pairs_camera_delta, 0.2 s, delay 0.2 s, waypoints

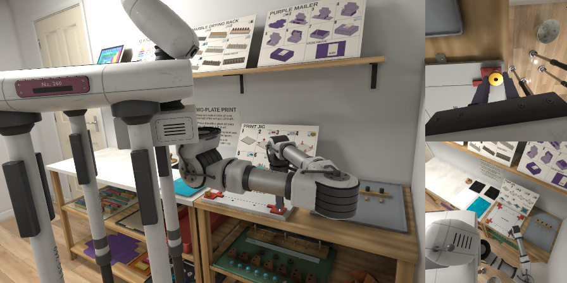R 250 229 980, 8 97 23, -40 24 -89, 29. Base. Camera 1326, -7 -97 -23

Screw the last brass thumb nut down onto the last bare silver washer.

position x=+1 y=+10 z=+2 grip=-28 | base forward=+0 left=+0 turn_left=+0.0
